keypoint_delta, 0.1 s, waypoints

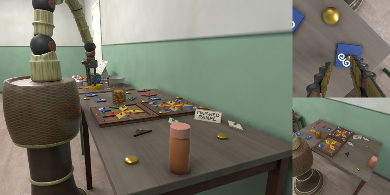R -424 265 1619, 0 100 -1, -92 1 39, 36. Base. Camera 371, 0 23 97, 100 0 0

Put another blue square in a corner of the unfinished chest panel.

R485547511499501502499500502 B500500500
